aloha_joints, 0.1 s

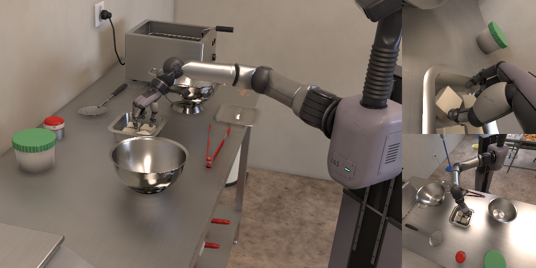R joints 109 100 80 81 -77 -59 -26, 431 -540 62, 9 0 -100, 99 7 9, 26, tips 12 13 105, 13 66 106, 6 36 62, -8 34 56. Torso joints 732. Camera 1123 830 765, -50 -75 -43, -85 53 6
[1.894, 1.737, 1.392, 1.418, -1.349, -1.025, -0.455, 0.32, 0.012, 0.013, 0.105, 0.013, 0.066, 0.106, 0.006, 0.036, 0.062, -0.008, 0.034, 0.056, 0.732]

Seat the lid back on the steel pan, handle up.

[1.923, 1.722, 1.446, 1.406, -1.375, -1.104, -0.431, 0.32, 0.012, 0.013, 0.105, 0.013, 0.066, 0.106, 0.006, 0.036, 0.062, -0.008, 0.034, 0.056, 0.732]
